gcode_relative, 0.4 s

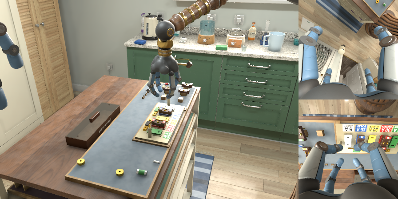R 574 -277 123, 0 0 -100, 57 82 0, 54, tips 0 -37 179, 37 0 179, 0 36 179, -36 0 179. L 522 552 511, 0 0 -100, 0 -100 0, 195, tips 0 110 179, 110 0 179, 0 -110 179, -110 0 179. Base. Camera 92 719 664, 44 -77 -46, -87 -48 -2

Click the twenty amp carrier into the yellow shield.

T1 G91 G1 X34.9 Y-101.2 Z-0.3 A-0.2 B0.1 C-0.8 S53.6
